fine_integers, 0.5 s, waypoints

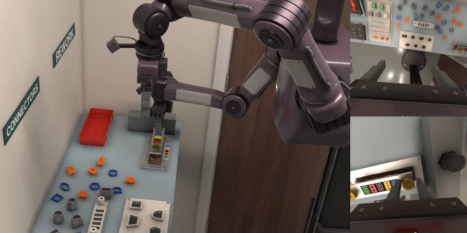R 473 -454 73, 0 0 -100, -18 -98 0, 36. L 507 154 522, 0 0 -100, 0 -100 0, 110. Base. Camera 470 1276 1138, -3 -86 -51, -100 -1 7
47257,-45415,7302,-31273,2878,-57,3599,50725,15421,52202,-31413,22,3,11000,0,0,0

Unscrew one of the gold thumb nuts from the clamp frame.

47253,-45455,7301,-27734,14730,4,3599,50752,15425,52179,-31417,22,-4,11000,-19,8,-1
